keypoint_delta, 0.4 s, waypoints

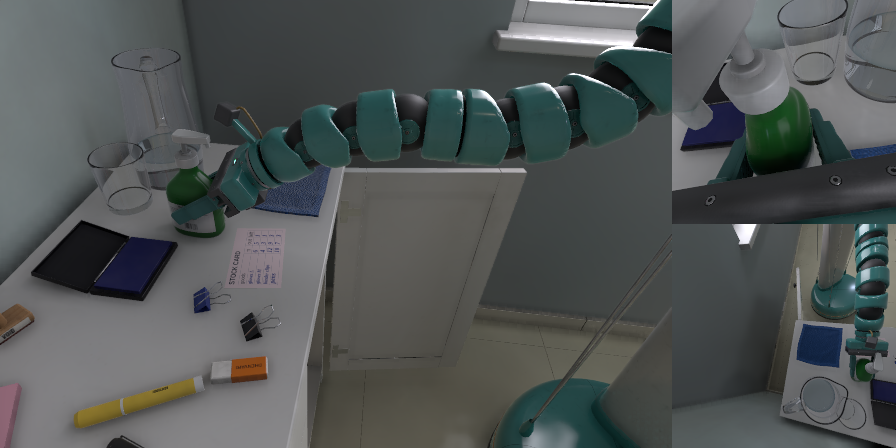R -206 389 525, -85 53 3, 4 0 100, 51. Camera 1237, 2 62 78, 100 -4 0

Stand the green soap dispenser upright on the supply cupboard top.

R500499499498501474503501530
